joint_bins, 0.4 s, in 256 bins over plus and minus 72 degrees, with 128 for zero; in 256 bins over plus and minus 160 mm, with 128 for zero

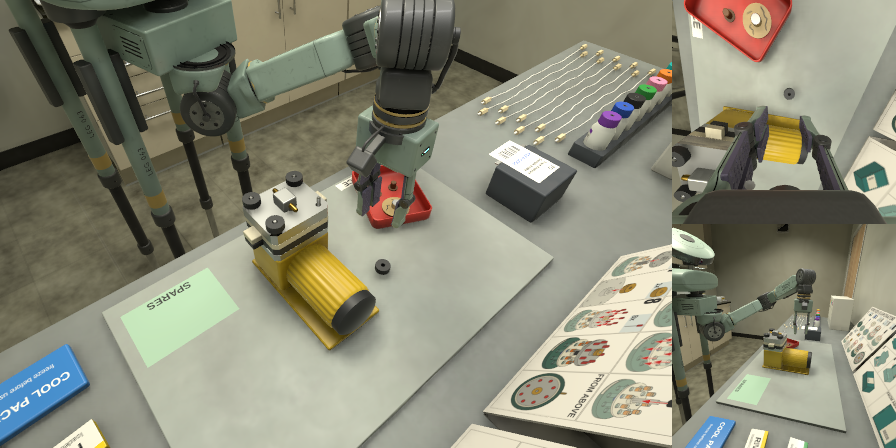R joints -37 112 68 87 66 111 34, 703 -94 164, -1 0 -100, 100 -6 -1, 40. Torso joints 599. Base. Camera 879 -473 574, -38 56 -74, 81 58 2

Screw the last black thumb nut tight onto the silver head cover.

123 119 140 141 136 114 130 86 128 128 128 128
